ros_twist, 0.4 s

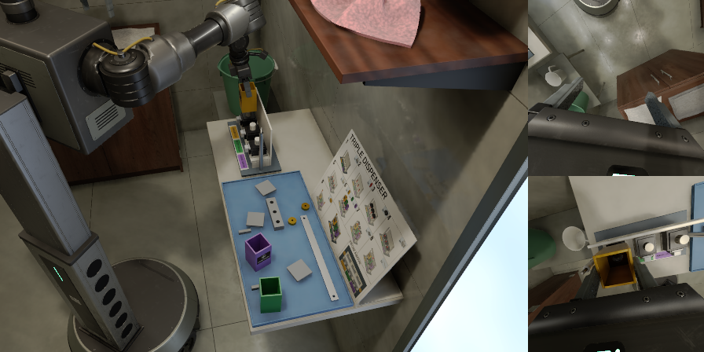R 634 -230 1051, 12 -13 -99, -75 -66 0, 55. L 540 330 1260, 0 0 -100, 0 100 0, 110. Camera -493 -888 1941, 62 32 -72, 47 -88 1

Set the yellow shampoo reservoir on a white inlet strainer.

right_twist: {linear: {x: 0.002, y: 0.000, z: -0.020}, angular: {x: 0.00, y: 0.00, z: 0.00}}
right_gripper: {position: 0.044}
left_twist: {linear: {x: 0.000, y: 0.000, z: 0.000}, angular: {x: 0.00, y: 0.00, z: 0.00}}
left_gripper: {position: 0.110}
